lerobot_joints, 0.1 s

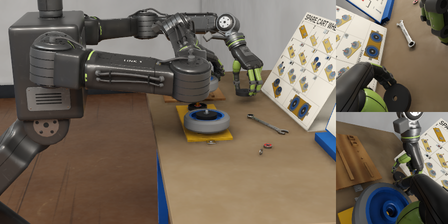R joints 84 16 -76 111 56 -74 60, 429 106 93, 1 17 -98, 80 59 11, 96, tips 16 -25 117, 22 109 123, 4 108 126, -13 103 122, -28 105 101. L joints 85 43 -82 73 106 -62 -35, 591 194 35, 0 0 -100, -50 87 0, 51, tips 15 -14 125, 24 -80 125, 6 -80 125, -10 -43 56, -22 -42 51. Torso joints 333. Base. Camera 200 -1458 508, 8 95 -31, 100 -9 -2
{"right_j1.pos": 83.7, "right_j2.pos": 16.2, "right_j3.pos": -75.8, "right_j4.pos": 110.9, "right_j5.pos": 55.8, "right_j6.pos": -73.8, "right_j7.pos": 60.1, "right_grip.pos": 100, "right_thumb_x.pos": 15.9, "right_thumb_y.pos": -24.8, "right_thumb_z.pos": 116.8, "right_index_x.pos": 21.7, "right_index_y.pos": 109.2, "right_index_z.pos": 122.7, "right_middle_x.pos": 4.1, "right_middle_y.pos": 107.8, "right_middle_z.pos": 125.8, "right_ring_x.pos": -12.6, "right_ring_y.pos": 103.2, "right_ring_z.pos": 122.3, "right_little_x.pos": -28.5, "right_little_y.pos": 105.2, "right_little_z.pos": 101.1, "left_j1.pos": 85.4, "left_j2.pos": 42.6, "left_j3.pos": -82.3, "left_j4.pos": 72.8, "left_j5.pos": 105.7, "left_j6.pos": -61.8, "left_j7.pos": -34.8, "left_grip.pos": 54, "left_thumb_x.pos": 14.8, "left_thumb_y.pos": -13.5, "left_thumb_z.pos": 124.6, "left_index_x.pos": 23.7, "left_index_y.pos": -80.3, "left_index_z.pos": 125.3, "left_middle_x.pos": 6.0, "left_middle_y.pos": -79.6, "left_middle_z.pos": 125.4, "left_ring_x.pos": -10.1, "left_ring_y.pos": -43.3, "left_ring_z.pos": 55.9, "left_little_x.pos": -22.1, "left_little_y.pos": -42.2, "left_little_z.pos": 50.7, "t1.pos": 333.5, "forward.pos": 0.0, "left.pos": 0.0, "turn_left.pos": 0.0}

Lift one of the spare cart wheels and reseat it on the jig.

{"right_j1.pos": 83.7, "right_j2.pos": 16.2, "right_j3.pos": -75.7, "right_j4.pos": 110.9, "right_j5.pos": 56.0, "right_j6.pos": -73.7, "right_j7.pos": 60.0, "right_grip.pos": 100, "right_thumb_x.pos": 12.3, "right_thumb_y.pos": -11.5, "right_thumb_z.pos": 120.8, "right_index_x.pos": 19.1, "right_index_y.pos": 84.4, "right_index_z.pos": 128.7, "right_middle_x.pos": 5.3, "right_middle_y.pos": 94.5, "right_middle_z.pos": 126.8, "right_ring_x.pos": -11.4, "right_ring_y.pos": 98.0, "right_ring_z.pos": 123.3, "right_little_x.pos": -28.4, "right_little_y.pos": 105.3, "right_little_z.pos": 101.1, "left_j1.pos": 85.4, "left_j2.pos": 42.7, "left_j3.pos": -82.3, "left_j4.pos": 72.8, "left_j5.pos": 105.8, "left_j6.pos": -61.8, "left_j7.pos": -34.8, "left_grip.pos": 38, "left_thumb_x.pos": 15.4, "left_thumb_y.pos": -26.4, "left_thumb_z.pos": 123.5, "left_index_x.pos": 23.0, "left_index_y.pos": -73.8, "left_index_z.pos": 124.6, "left_middle_x.pos": 6.0, "left_middle_y.pos": -74.1, "left_middle_z.pos": 124.4, "left_ring_x.pos": -10.3, "left_ring_y.pos": -43.1, "left_ring_z.pos": 55.7, "left_little_x.pos": -21.6, "left_little_y.pos": -41.8, "left_little_z.pos": 51.0, "t1.pos": 333.5, "forward.pos": -0.1, "left.pos": 0.1, "turn_left.pos": 0.0}
